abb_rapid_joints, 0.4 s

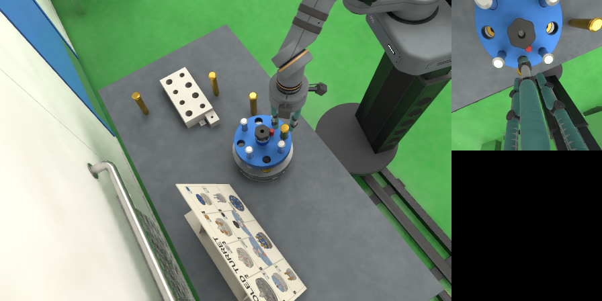R joints 12 -50 36 100 -14 51 -8, 519 199 220, 0 -1 -100, 54 -84 1, 38. Torso joints 872. Base. Camera 729 669 1122, -1 -43 -90, -96 25 -11
MoveAbsJ [12.3,-49.9,36.4,100.2,-13.9,50.8,-7.9], vmax, fine, tool0;
g_MoveTo 38.2;
Set_torso [872.2];
Set_base [0.0,0.0,0.0];

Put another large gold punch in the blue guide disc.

MoveAbsJ [16.8,-46.6,33.9,102.4,-13.6,51.3,-1.9], vmax, fine, tool0;
g_MoveTo 52.2;
Set_base [0.0,0.2,0.0];
